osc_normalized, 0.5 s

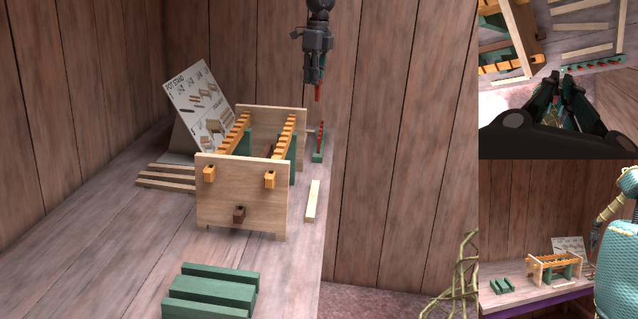R 606 -361 281, 3 4 -100, -52 -85 -5, 9. Base. Camera 610 1066 621, 14 -91 -40, -99 -16 0

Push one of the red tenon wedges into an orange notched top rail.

[0.113, 0.623, 0.149, 0.036, -0.002, 0.624, 1.00, 0.000, 0.000, 0.000]
